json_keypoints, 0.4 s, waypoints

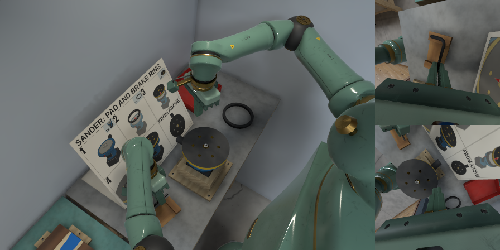R 436 -194 1135, 0 0 -100, 90 -43 0, 0. L 422 30 930, -41 9 -91, 88 -23 -42, 5. Base. Camera 209 309 1810, 27 -53 -81, -85 -52 6
{"right": {"points": [435.0, -193.6, 1255.2, 426.5, -189.2, 1135.1, 444.6, -197.8, 1135.2]}, "left": {"points": [472.2, 19.4, 1038.2, 433.5, 27.6, 924.2, 411.4, 33.4, 934.9]}, "base": [0.0, 0.0, 0.000]}

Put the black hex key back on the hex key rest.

{"right": {"points": [435.0, -193.7, 1255.0, 425.9, -189.0, 1135.0, 445.2, -198.2, 1135.1]}, "left": {"points": [467.3, 20.4, 1031.4, 426.5, 28.9, 918.4, 408.7, 33.6, 927.0]}, "base": [0.0, -0.1, 0.000]}
